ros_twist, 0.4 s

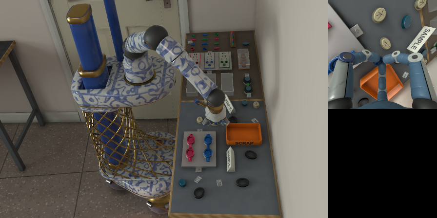R 431 -251 821, -2 43 -90, 85 48 21, 10, tips 0 -14 133, 8 5 130, -13 7 133. Base. Camera 453 -1505 2035, -14 73 -67, 99 10 -11

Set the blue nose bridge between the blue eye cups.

twist: {linear: {x: -0.046, y: -0.227, z: -0.003}, angular: {x: 0.00, y: -0.01, z: -0.04}}
gripper: {position: 0.000}
thumb: {thumb_x: 0.000, thumb_y: 0.003, thumb_z: -0.002}
index: {index_x: -0.004, index_y: -0.003, index_z: -0.003}
middle: {middle_x: 0.006, middle_y: 0.000, middle_z: -0.002}
cmd_vel: {linear: {x: 0.000, y: 0.000}, angular: {z: 0.000}}
